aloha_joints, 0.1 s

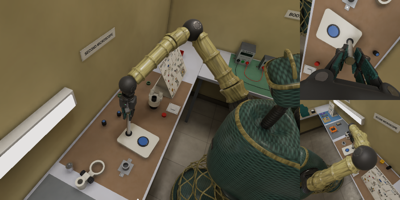R joints 129 25 57 105 -58 -70 153, 688 -12 211, 0 0 -100, 100 2 0, 22. Torso joints 548. Base. Camera 445 589 1020, 14 -68 -72, -96 -28 7
[2.258, 0.428, 0.993, 1.831, -1.004, -1.218, 2.666, 0.20, 0.548, 0.000, 0.000, 0.000]

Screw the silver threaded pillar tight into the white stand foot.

[2.259, 0.424, 0.992, 1.829, -1.007, -1.223, 2.659, 0.30, 0.548, 0.000, 0.000, 0.000]
